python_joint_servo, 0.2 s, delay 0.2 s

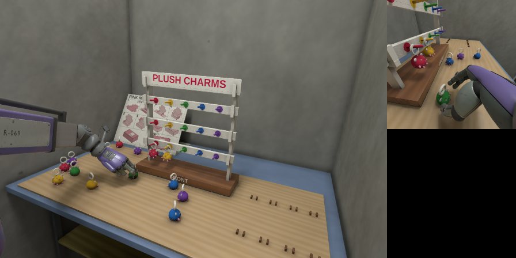R joints -28 70 113 -52 -75 153, 657 139 54, 57 -6 -82, -10 -99 0, 46, tips 15 17 122, 24 78 123, 6 79 123, -8 31 78, -18 32 70. Torso joints 695. Base. Camera 16 -500 515, 84 46 -30, 49 -87 4
arm.servo_j([-0.490, 1.219, 0.113, -0.900, -1.301, 2.671])
arm.gripper.move(0.046)
arm.move_thumb(0.015, 0.017, 0.122)
arm.move_index(0.024, 0.078, 0.123)
arm.move_middle(0.006, 0.079, 0.123)
arm.move_ring(-0.008, 0.031, 0.078)
arm.move_little(-0.018, 0.032, 0.070)
torso.move(0.695)
base.move(0.000, 0.000, 0.000)

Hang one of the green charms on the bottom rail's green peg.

arm.servo_j([-0.486, 1.212, 0.117, -0.900, -1.293, 2.672])
arm.gripper.move(0.047)
arm.move_middle(0.006, 0.078, 0.123)
arm.move_little(-0.018, 0.033, 0.070)
